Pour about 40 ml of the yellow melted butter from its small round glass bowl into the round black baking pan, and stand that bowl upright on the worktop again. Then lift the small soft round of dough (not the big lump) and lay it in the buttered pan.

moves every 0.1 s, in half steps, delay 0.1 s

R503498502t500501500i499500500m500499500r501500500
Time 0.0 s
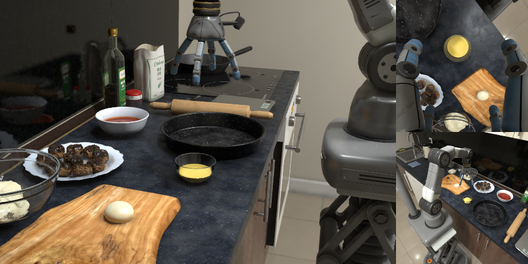C520 R505564523500600500475500403126t500427623i572500623m500572623r428500623e572492517

R502502501500504500500t500505500i495500500m500495500r505500500
R502506501500510500500
R502516501500520500500t500504500i496500500m500496500r504500500
R501528503500530500500t500503500i497500500m500497500r503500500
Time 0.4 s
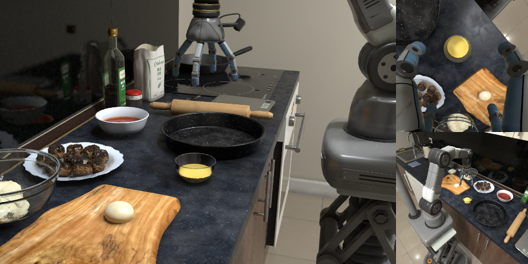C520 R505566522500600500470500405122t500432623i568500624m500568624r432500624e572492517

R501536503500536500500t500503501i494500501m500494501r506500501
R499538502499538502500t500512503i480500503m500480503r520500503
R499538502499540502500t500503501i495500501m500495501r505500501
R502540501500538500500t500510501i485500501m500485501r515500501
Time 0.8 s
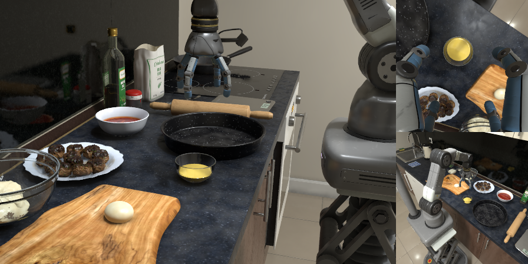C520 R505574523500600500445500417103t500440625i556500625m500556625r444500625e569494518

R499540502500538500500t500495497i510500497m500510497r490500497
R499542502500538500500t500494498
R499542502499538502500
R502542501499538502500
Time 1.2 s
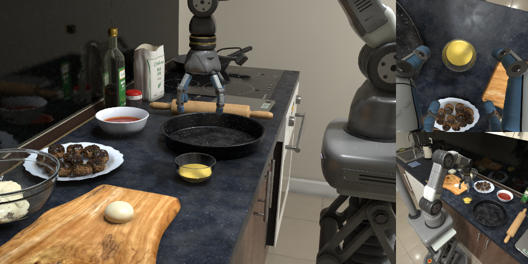C520 R504584523501600500423500436111t500437624i561500624m500561624r439500624e566496518

R501542503502538501500
R499542502502538501500i501500500m500501500r499500500
R500544500500538500500
R500548500500538500500
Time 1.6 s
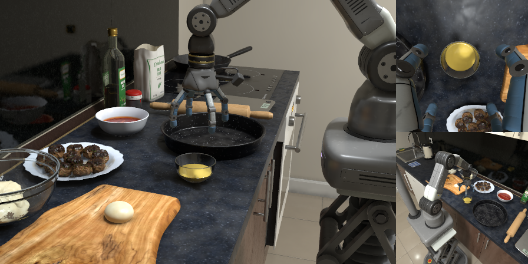C520 R503594523500600500408500462116t500435623i565500623m500565623r435500623e562499518

R501550503499536502500
R501548503499528502500
R502536501500518500500
R502518501
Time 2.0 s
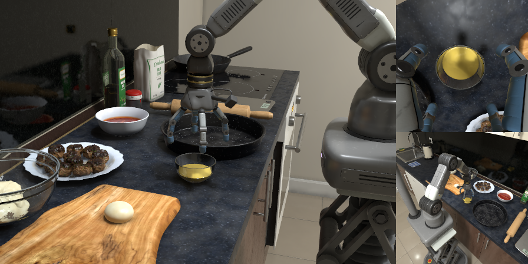C520 R503605523500600500401500485116t500435623i565500623m500565623r435500623e556503519

R502504501
hold
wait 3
R503498502
R505496503
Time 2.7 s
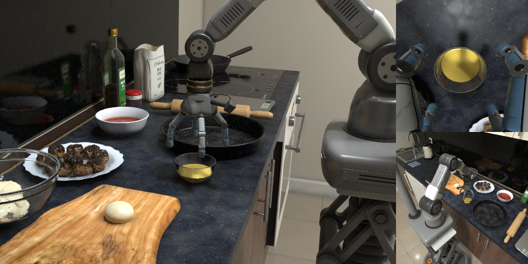C520 R503607523500600500401500486116t500435623i565500623m500565623r435500623e555505519

hold
R503496502
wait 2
R501500503
R497506505
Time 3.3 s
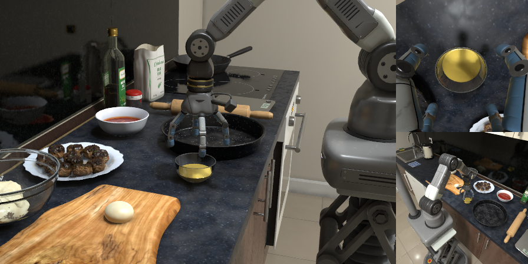C520 R503606523500600500401500486116t500435623i565500623m500565623r435500623e555504519

R496518507
R493530508499500502500
R494542506
R500550504
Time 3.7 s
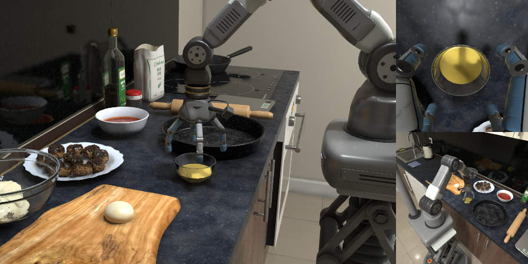C520 R501612524500600500401500486116t500435623i565500623m500565623r435500623e553507520

R503544502
R502536501
R503522499
R502508501
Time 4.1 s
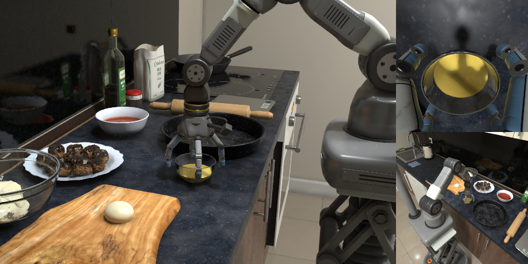C520 R501621524500600500401500486116t500435623i565500623m500565623r435500623e548513520

R503502502
hold
hold
Rt500506500i494500500m500494500r506500500
hold
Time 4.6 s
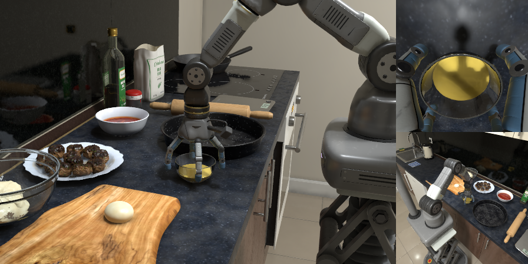C520 R502622524500600500401500486116t500435623i565500623m500565623r435500623e547514521

hold
Rt500502500i494500500m500494500r506500500
Ri494500500m500494500r506500500
Rt500502500i494500500m500494500r506500500
Rt500503500i494500500m500494500r506500500
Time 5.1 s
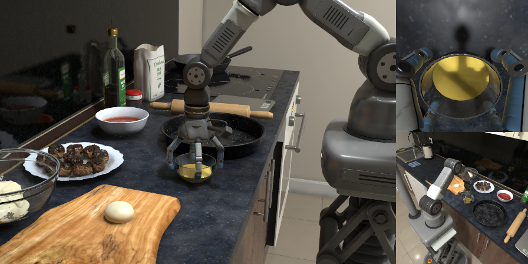C520 R502622524500600500401500486101t500441623i556500623m500556623r444500623e548514521

Rt500504500i494500500m500494500r506500500
Rt500504500i494500500m500494500r501500500
Rt500504500i494500500m500494500
Rt500504499i499500500m500500501
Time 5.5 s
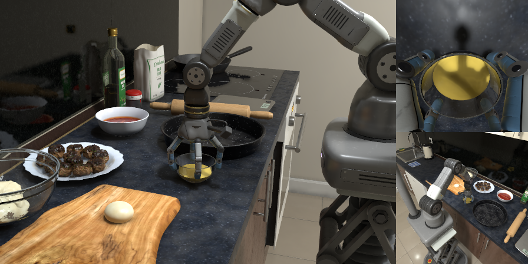C520 R501622524500600500401500486092t500445623i551500623m500551623r448500623e547514521

Rt500502500i496500500m500495500r506500500
Rt500507501i487500500m500486500r515500500
Rt500512500i478500498m500477497r523500498
R502496501t500515500i476500497m500476497r524500498
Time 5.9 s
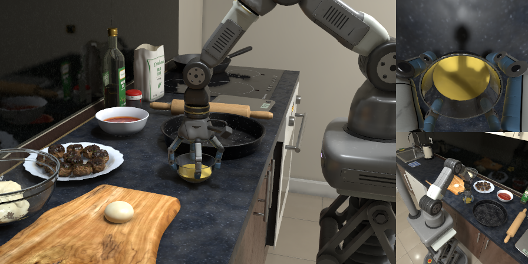C520 R502622524500600500401500486088t500447623i549500623m500549623r449500623e548514521

R502492501t500514499
R502484501m500476496
R503470499
R504462500
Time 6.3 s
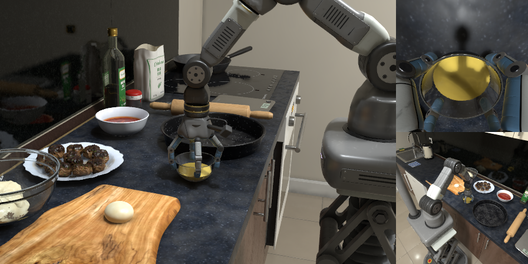C520 R501621524500600500401500486087t500449623i549500623m500549623r450500623e548513520

R503468502
R502478501
R502488501
hold
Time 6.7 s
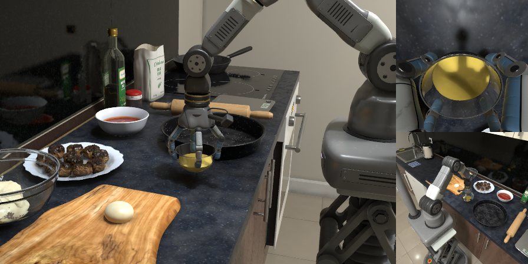C520 R502615524500600500401500486087t500449623i548500623m500549623r450500623e551510520

hold
R502490501i477501497m500477497r523501498
R503482502i477501497r523501498
R503468506500502500500i477501497r523501498
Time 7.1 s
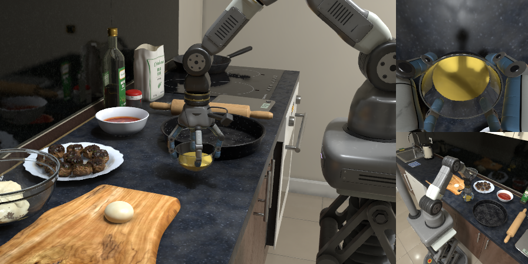C520 R501614524500600500401500486087t500449623i548500623m500549623r450500623e551509520

R504458514i477501497m500476496r523502497
R505460535i477502497r523502497
R506470557i477502497r523502497
R507482576i477502497r523502497
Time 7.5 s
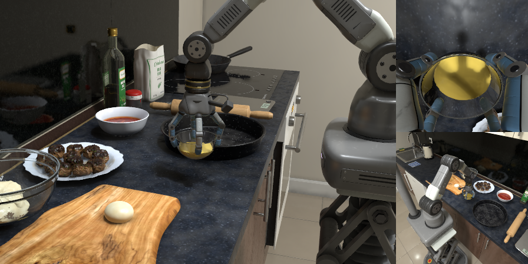C520 R502607528500600500401500487087t500449623i548500623m500549623r450500623e554506522

R509492588i477502497r523502497
R510496594497500501500i477502497r523502497
R509494596495500504500i477502497r523502497
R509490596490500510500i477502497r523502497
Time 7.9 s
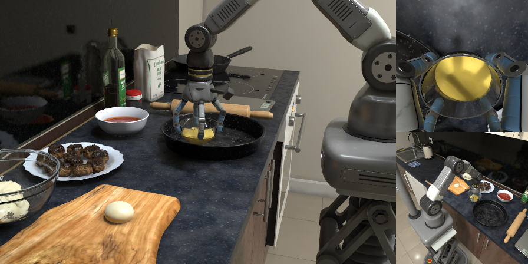C520 R503605546500600499401499487087t500449623i548500623m500549623r450500623e556507531

R510488594482500515500i477502497r523502497
R510484587478500517500i477502497r523502497
R509484572477500519500i477503497r523503497
R506490550476500521500t500513500i477503497r523503497
